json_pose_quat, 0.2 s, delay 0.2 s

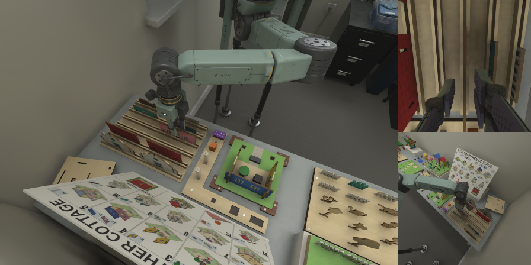R 700 -90 78, 0 -1 -100, -100 1 0, 24. Base. Camera 1011 145 621, -50 -24 -83, -43 90 -1
{"arm": {"position": [0.700, -0.090, 0.078], "rotation": [0.003, 0.704, -0.710, 0.001], "gripper": 0.024}, "base": [0.000, 0.000, 0.000]}

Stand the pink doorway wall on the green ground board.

{"arm": {"position": [0.700, -0.090, 0.065]}}
